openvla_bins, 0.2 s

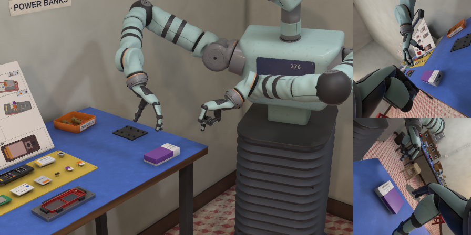R -89 17 1550, -15 97 20, 76 24 -61, 81, tips 12 -10 103, 18 90 104, 3 89 105. L 81 34 1563, -37 91 19, 83 24 50, 0, tips 18 -37 67, 15 -38 104, 5 -36 62. Base. Camera 1529, -1 -93 -38

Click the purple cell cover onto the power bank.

120 114 131 128 128 128 255 128 128 128 128 128 128 128 128 128 128 128 128 128 128 128 0 128 128 128 128 128 128 128 128 128 128 128 128
